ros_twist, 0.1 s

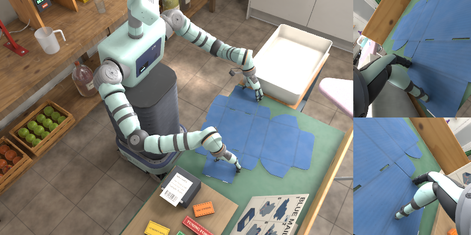R 671 -189 16, -9 -3 -100, 98 20 -9, 81, tips 13 -10 103, 18 89 104, 3 91 105. L 574 215 17, -9 2 -100, -97 22 9, 81, tips 13 10 103, 18 -90 104, 3 -90 105. Base. Camera 880 -728 1175, -38 44 -82, 81 58 -6

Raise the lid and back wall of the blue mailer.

right_twist: {linear: {x: -0.121, y: -0.026, z: -0.002}, angular: {x: 0.00, y: 0.00, z: 0.00}}
right_gripper: {position: 0.081}
right_thumb: {thumb_x: 0.000, thumb_y: 0.000, thumb_z: 0.000}
right_index: {index_x: 0.000, index_y: 0.000, index_z: 0.000}
right_middle: {middle_x: 0.000, middle_y: 0.000, middle_z: 0.000}
left_twist: {linear: {x: -0.030, y: -0.002, z: 0.000}, angular: {x: 0.00, y: 0.00, z: 0.00}}
left_gripper: {position: 0.081}
left_thumb: {thumb_x: 0.000, thumb_y: 0.000, thumb_z: 0.000}
left_index: {index_x: 0.000, index_y: 0.000, index_z: 0.000}
left_middle: {middle_x: 0.000, middle_y: 0.000, middle_z: 0.000}
cmd_vel: {linear: {x: 0.000, y: 0.000}, angular: {z: 0.00}}
